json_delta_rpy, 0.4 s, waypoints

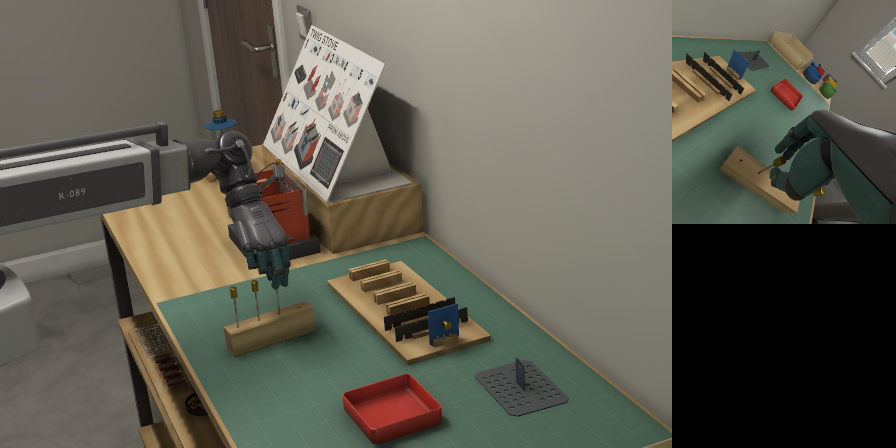R 547 -161 120, 0 0 -100, -29 -96 0, 20, tips 15 30 122, 23 65 123, 7 64 123, -9 31 78, -18 32 70. Base. Camera -549 -1551 964, 61 68 -39, 71 -69 -9

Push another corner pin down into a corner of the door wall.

{"arm": {"grip": 0.09, "thumb": {"thumb_x": 0.1, "thumb_y": 5.8, "thumb_z": 0.0}, "index": {"index_x": 0.0, "index_y": -5.2, "index_z": -1.0}, "middle": {"middle_x": 0.0, "middle_y": -7.9, "middle_z": 0.0}, "ring": {"ring_x": -0.1, "ring_y": 0.1, "ring_z": -0.8}, "little": {"little_x": 0.2, "little_y": 0.2, "little_z": 0.5}}, "base": {"forward": 0.1, "left": 0.1, "turn_left": 0.0}}
